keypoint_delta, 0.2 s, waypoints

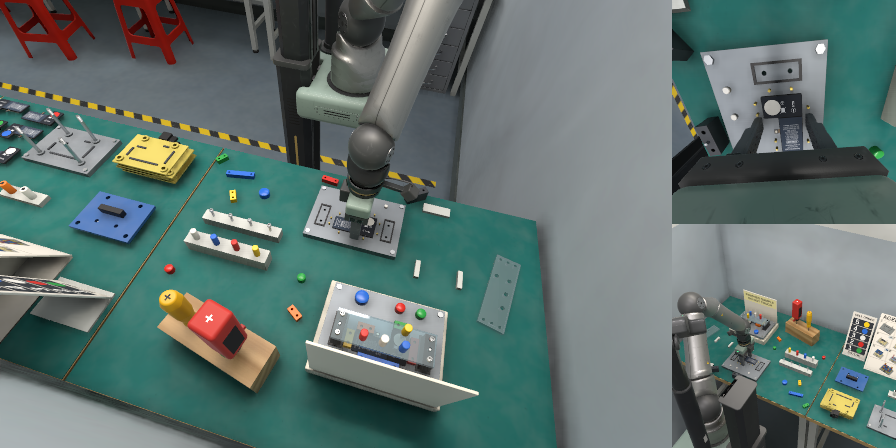R 74 592 406, 0 100 0, -27 0 -96, 61. Base. Camera 1440, 3 83 56, 100 -4 0

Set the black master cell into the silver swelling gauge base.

R498493501490500465510500536 B500500500
